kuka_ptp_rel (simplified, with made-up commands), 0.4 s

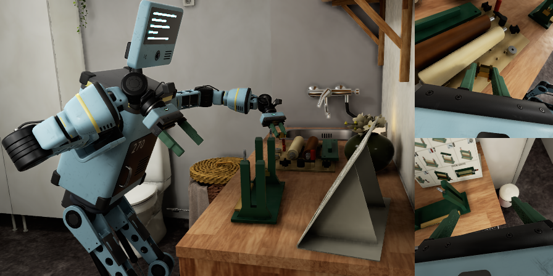R joints 143 91 -89 126 -102 79 41, 464 -442 1140, 70 -6 -71, -8 -100 0, 110. L joints 116 75 -100 72 -36 60 -75, 571 477 973, 45 -65 -61, -81 -59 2, 31. Torso joints 416. Base. Camera 837 -1419 1381, -31 93 -21, 95 30 -6

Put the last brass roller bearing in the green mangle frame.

L: PTP_REL {A1 9.35, A2 3.19, A3 -2.78, A4 23.66, A5 -28.03, A6 -14.07, A7 44.68}
L: GRIP(27.1)
